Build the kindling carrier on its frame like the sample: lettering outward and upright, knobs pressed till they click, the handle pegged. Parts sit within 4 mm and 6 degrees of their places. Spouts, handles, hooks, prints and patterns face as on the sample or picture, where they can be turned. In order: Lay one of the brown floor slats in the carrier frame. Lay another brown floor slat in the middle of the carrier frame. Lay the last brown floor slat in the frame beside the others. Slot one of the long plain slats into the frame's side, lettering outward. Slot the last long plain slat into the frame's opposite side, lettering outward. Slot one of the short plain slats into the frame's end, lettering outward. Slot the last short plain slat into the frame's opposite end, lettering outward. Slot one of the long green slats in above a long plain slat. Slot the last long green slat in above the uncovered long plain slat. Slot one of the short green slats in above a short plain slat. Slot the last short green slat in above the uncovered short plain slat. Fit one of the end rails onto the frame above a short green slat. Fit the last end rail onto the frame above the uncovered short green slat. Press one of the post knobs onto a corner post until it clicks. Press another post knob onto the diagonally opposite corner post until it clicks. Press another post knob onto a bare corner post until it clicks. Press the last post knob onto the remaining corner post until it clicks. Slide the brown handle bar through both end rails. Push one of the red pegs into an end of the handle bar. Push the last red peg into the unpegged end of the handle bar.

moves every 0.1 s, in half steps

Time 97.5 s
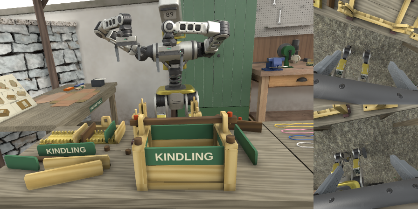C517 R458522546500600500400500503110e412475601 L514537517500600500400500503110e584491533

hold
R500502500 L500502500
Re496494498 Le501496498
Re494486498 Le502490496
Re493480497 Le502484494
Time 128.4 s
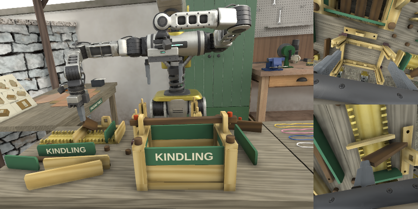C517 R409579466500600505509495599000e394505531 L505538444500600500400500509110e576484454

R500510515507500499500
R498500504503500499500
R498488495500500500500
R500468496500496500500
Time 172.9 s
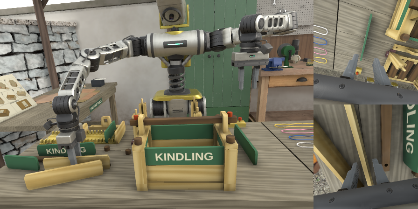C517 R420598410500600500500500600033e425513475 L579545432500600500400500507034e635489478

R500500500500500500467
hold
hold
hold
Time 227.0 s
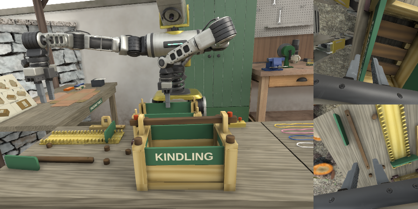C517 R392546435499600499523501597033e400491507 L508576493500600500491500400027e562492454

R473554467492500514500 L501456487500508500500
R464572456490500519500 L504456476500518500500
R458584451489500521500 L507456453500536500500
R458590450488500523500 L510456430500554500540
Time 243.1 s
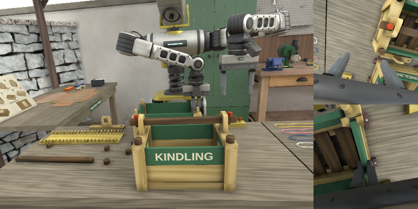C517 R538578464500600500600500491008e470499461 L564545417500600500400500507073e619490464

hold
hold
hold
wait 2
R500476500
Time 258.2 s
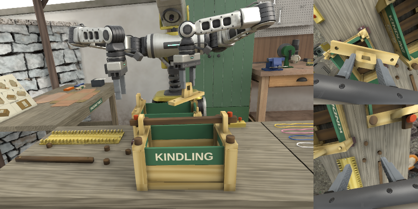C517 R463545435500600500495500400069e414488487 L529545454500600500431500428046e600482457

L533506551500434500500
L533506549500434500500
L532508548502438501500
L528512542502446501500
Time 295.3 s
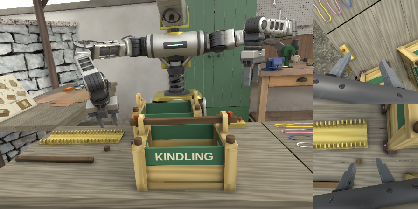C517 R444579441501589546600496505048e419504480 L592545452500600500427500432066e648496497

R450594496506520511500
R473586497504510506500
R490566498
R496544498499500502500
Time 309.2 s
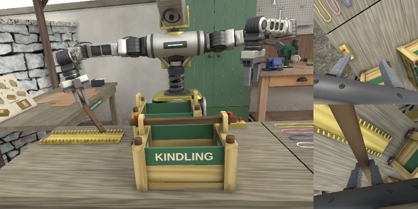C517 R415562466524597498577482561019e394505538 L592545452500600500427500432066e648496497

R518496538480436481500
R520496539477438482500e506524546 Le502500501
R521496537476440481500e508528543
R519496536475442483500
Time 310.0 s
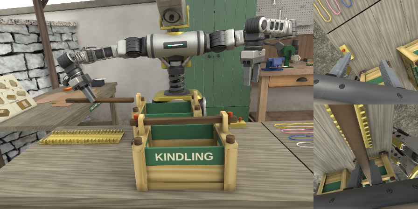C517 R422561480547588495512499599019e397512554 L592545452500600500427500432066e647496497

R504498506494490498500
R501500503
hold
hold
R512500498
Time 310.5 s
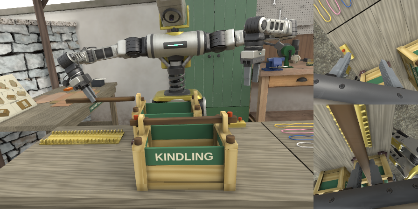C517 R422561480548588495509500600019e397513555 L592545452500600500427500432066e647496497

R520498498
R522498499
R516498498501500498500
R509500499
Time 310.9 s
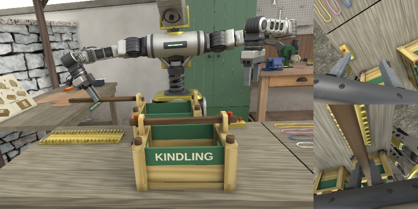C517 R426560480548588495510500600019e397512555 L592545452500600500427500432066e647496497

R503500499
hold
hold
R522500499
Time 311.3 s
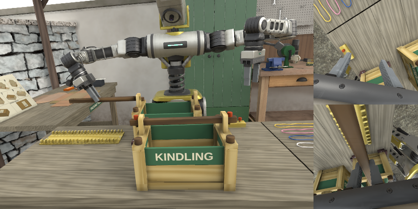C517 R427561480548588496510500600019e397512554 L592545452500600500427500432066e647496497

R545500495
R563500494e497500488
R573498492
R577498492
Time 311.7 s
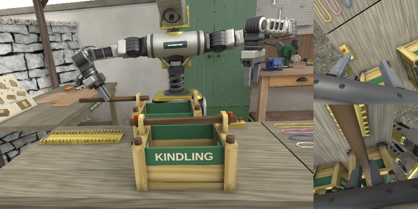C517 R441560478548588496510500600019e396511551 L592545452500600500427500432066e647496497

R579500493
R579500493
R577500492
R575498493
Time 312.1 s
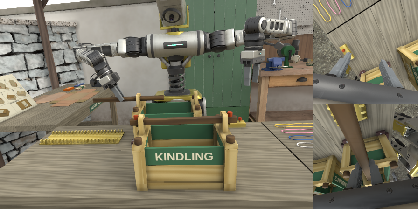C517 R458561477548588496510500600019e394507542 L592545452500600500427500432066e647496497

R570498493
R556500496
R538500497
R519498497
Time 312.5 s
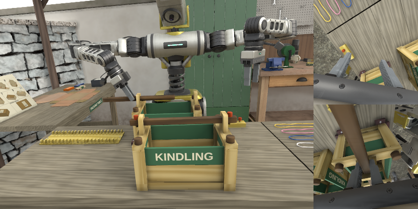C517 R469561476548588496510500600019e394503531 L592545452500600500427500432066e647496497

hold
hold
hold
R499500502500500500540
R500500500500500500540
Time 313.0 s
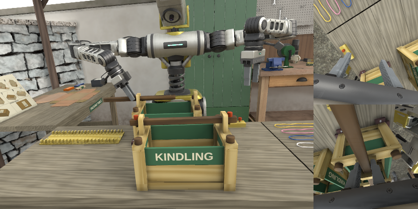C517 R469560476548588496510500600039e394503530 L592545452500600500427500432066e647496497

R500500500500500500540
R500500500500500500518
hold
hold
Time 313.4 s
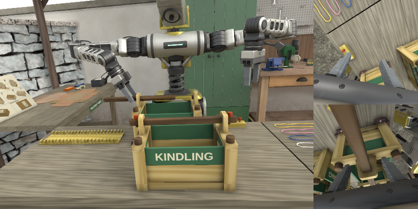C517 R469560476548588496510500600072e394503530 L592545452500600500427500432066e647496497

R512500498
R532500496
R560500493e512470431
R585500490
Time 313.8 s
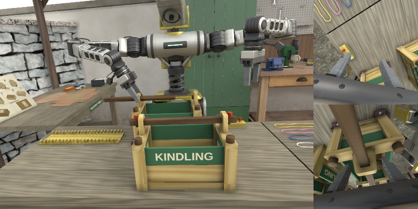C517 R478561475548588496510500600072e395500523 L592545452500600500427500432066e647496497

R596500489
R593500492
R574498495
R552498496
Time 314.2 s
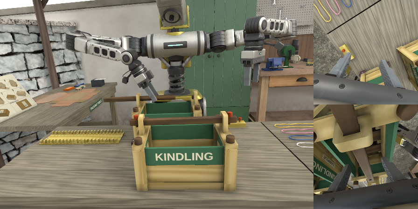C517 R496560473548588496509500600072e404492500 L592545452500600500427500432066e647496497

R532500496500500500473
R516500498
hold
hold
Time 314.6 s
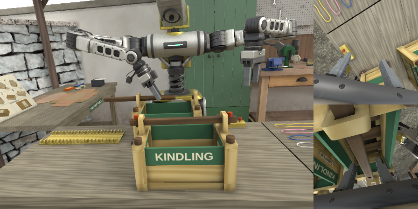C517 R499560473548588496509500600045e407491495 L592545452500600500427500432066e647496497

R500500500500500500460
R500500500500500500460
R500500500500500500481
hold
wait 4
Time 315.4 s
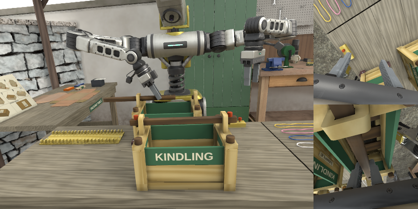C517 R499560473548588496509500600019e407491495 L592545452500600500427500432066e647496497

R519500497
R539500495e533486458
R550500495e544482449
R553500494
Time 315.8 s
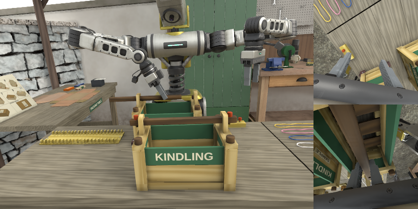C517 R507560472547588496509500600019e413489488 L592545452500600500427500432066e647496497

R553498494
R553498494
R547498496
R538500497
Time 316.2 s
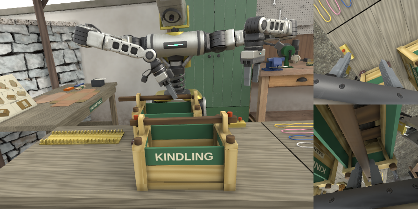C517 R518560471547588496509500600019e423488478 L592545452500600500427500432066e647496497

R525500498
R516500498
hold
R503500499
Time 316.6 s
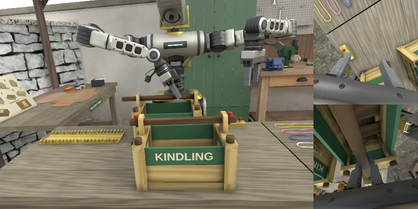C517 R521560471548588496510499600019e427488475 L592545452500600500427500432066e647496497

hold
hold
R513498499
R527498498e527494483
R534500497e535490480
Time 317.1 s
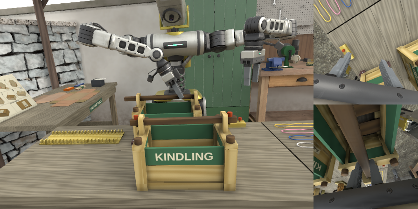C517 R525560470548588496509499600019e430488473 L592545452500600500427500432066e647496497

R535500495
R530500496
R524500499
R513500499
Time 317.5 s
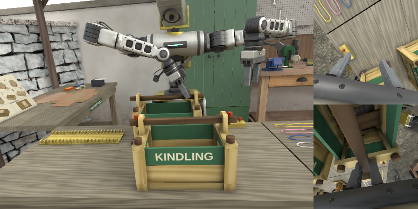C517 R531560470548588496510500600019e437487470 L592545452500600500427500432066e647496497

hold
hold
R499500502500500500519
hold
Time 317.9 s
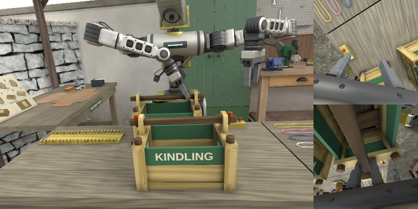C517 R531560470548588496510500600035e437487470 L592545452500600500427500432066e647496497

R500500500
hold
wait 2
R500482500 L496516514506510501473
R496464498 L494536530513520499500
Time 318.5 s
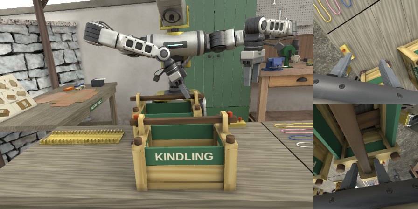C517 R531559470548588496509499600038e437486470 L591547453500600502425501434049e647496497

R485460489499500502500 L490560550522534501500
R470466478499500506500 L484578563527544503500e495510487
R443472460501500513500 L482588573532550507500
R419478446503500519500 L483592575534552512500
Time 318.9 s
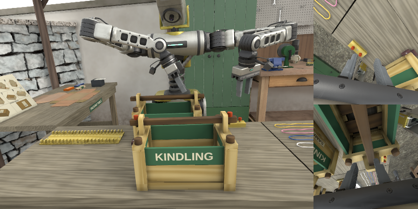C517 R524551465543590496510500600038e431483474 L589562465501598521409509460039e647499495

R405484438502500520500 L481592575535550515500
R400488433502500520500 L484590569530546515500
R396492432501500522500e471494527 L486580557524538515500
R398494433501500522500 L490566544520528513500e481518468
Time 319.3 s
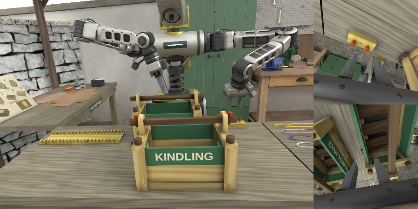C517 R503548451529596497510500600038e422482481 L585582480502591542400504495039e644505488

R399494431501500522500 L493548525514516508500e486516477
R399494431503500523500 L497534512505508504500e492512488
R400494433503500523500 L498518506
R405492438499500522500 L499504502500500500500
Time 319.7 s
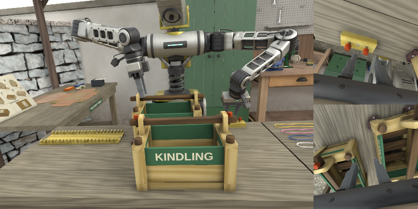C517 R481547436513599500510499600038e420482483 L584589484502588548400500504039e641508485

R417494445500500520500
R433496454500500515500
R453498467500500511500
R468498478501500509500
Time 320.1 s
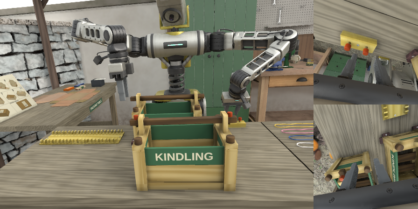C517 R466546427502600500510500600038e420482483 L584589484502588548400500503039e641508485

R485498489
hold
R500500500
hold
L502504501
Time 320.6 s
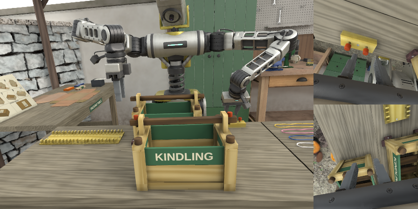C517 R464546425500600500509500600038e421482482 L584589484502588548400500503039e641508485

L503518508
L504530517
L501534518
L500528515
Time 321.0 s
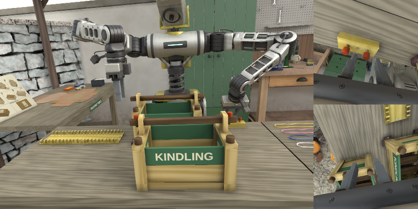C517 R464546425500600500510500600038e421482482 L584595487502588548400500503039e641510485

L501518509
L500508504
hold
hold
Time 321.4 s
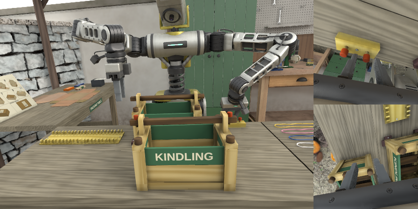C517 R464546425500600500510500600038e421482482 L585597488502588548400500503039e641511484

L500500500500500500460
hold
hold
hold
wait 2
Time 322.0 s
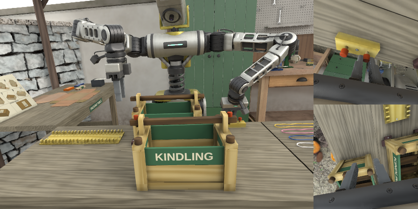C517 R464546425500600500510500600038e421482482 L585597488502588548400500503014e641511484

L500478500
L500454500
L496424498
L492404499500498500500
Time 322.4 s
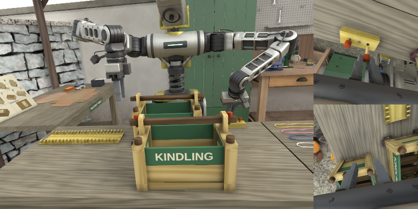C517 R464546425500600500510500600038e421482482 L584588488501588547400500503014e643508487

Re499500502 L478390499498492499500e511462515
L464388498497486497500
L441394495495480496500
L421406492494472498500
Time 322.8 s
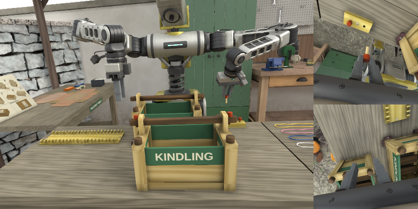C517 R464546425500600500510500600038e421482482 L577565487499590544400502494014e643500488

L402426491493464497500
L387444489493458497500e439452428
L377460489492454499500e423450426
L371472486491452501500e415458429
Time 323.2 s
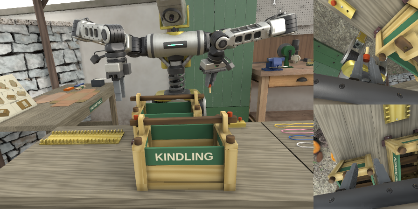C517 R464546425500600500510500600038e421482482 L554552485489592537406503465014e631490474

L371478486493450501500e407462437
L371476486495450502500e404460446
L370476488496450505500e399458457
L368476487498452506500e395458466
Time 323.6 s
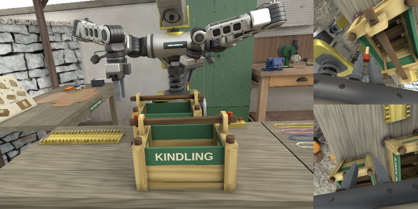C517 R464546425500600500510500600038e421482482 L527547482477594527425501434014e610481462

L369476485499452506500e397460476
L371476486501450509500e397462486
L371476486501450509500e398464495
L371480486502452510500e396468504
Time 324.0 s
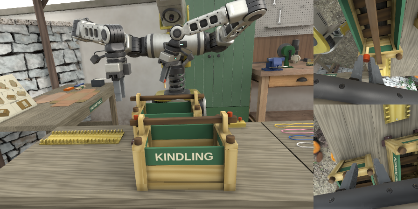C517 R464546425500600500510500600038e421482482 L500541479466593517452498412014e588473458

L369486485503452512500e396474510
L376494486505454513500e400480516
L395512490506462511500
L419526491504470511500
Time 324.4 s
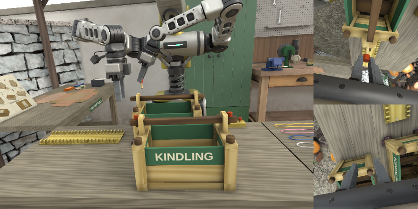C517 R464546425500600500510500600038e421482482 L475541477456589507482499402014e567469461

L452532495501482507500
L480532496501492503500
L494520498
hold
